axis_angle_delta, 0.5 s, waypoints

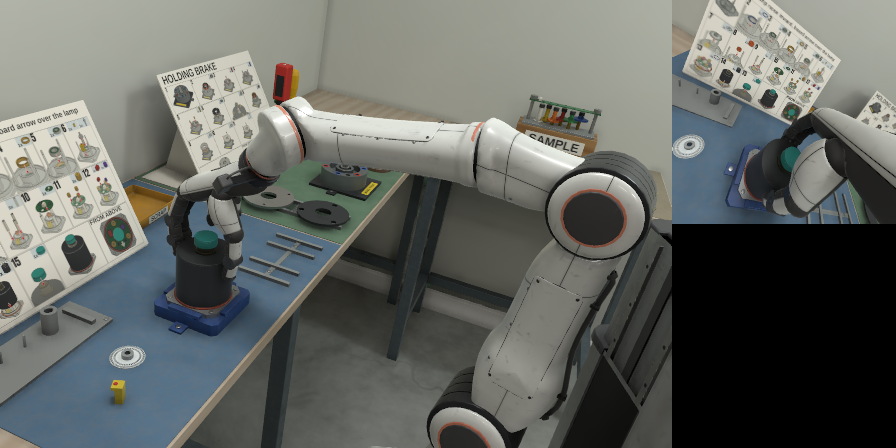R 485 -261 956, 0 0 -100, 79 -61 0, 87, tips 21 12 177, 34 120 178, 9 120 178, -14 58 82, -31 58 74. Base. Camera 355 604 1489, -8 -89 -45, -99 2 14

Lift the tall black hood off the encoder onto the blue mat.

position: 0.0 0.0 1.2; gripper: 7.2; thumb: 0.3 4.5 -0.8; index: -0.2 -2.5 -0.3; middle: 0.0 -2.4 -0.5; ring: -0.1 0.4 -0.2; little: 0.0 0.1 -0.2
base: -0.1 -0.1 0.0
